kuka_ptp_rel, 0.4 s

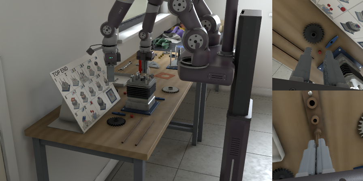R joints 8 38 25 101 -1 16 -98, 421 -242 101, 0 0 -100, -100 0 0, 6. L joints 12 26 12 111 0 31 -162, 417 263 219, -1 0 -100, 50 -87 0, 26. Torso joints 839. Base. Camera -159 1514 694, 32 -88 -36, -94 -34 0

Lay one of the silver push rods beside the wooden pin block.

R: PTP_REL {A1 -0.02, A2 1.30, A3 0.37, A4 -0.79, A5 0.01, A6 -0.86, A7 0.02}
R: GRIP(0.4)
L: PTP_REL {A1 -0.04, A2 0.06, A3 -0.02, A4 -0.08, A5 -0.03, A6 0.07, A7 0.06}
